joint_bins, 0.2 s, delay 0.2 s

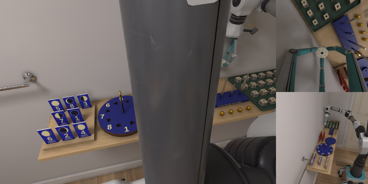R joints 134 67 -117 62 -81 94 57, 611 -565 144, 10 -1 -99, -42 91 -5, 37, tips 0 -24 199, 22 13 199, -22 13 199. Torso joints 216. Base. Camera -5 31 592, 75 -17 -64, -27 -96 -7

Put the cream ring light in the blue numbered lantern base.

139 123 119 123 133 131 126 33 128 128 128 128 128 128 128 128 128 127 128 128 128
